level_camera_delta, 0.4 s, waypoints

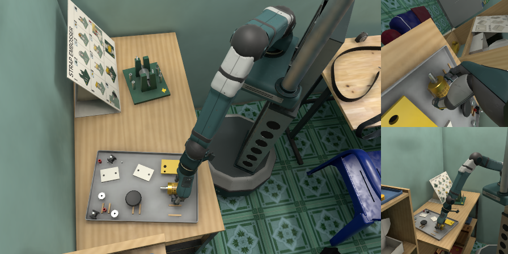R 33 1053 329, -33 92 21, -2 22 -98, 46, tips 16 16 125, 21 77 126, 4 77 126. Base. Camera 1083, 7 87 49, 100 -8 0

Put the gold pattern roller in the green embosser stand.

R500500499500500500480t500510498i500491498m500495499 B500500500
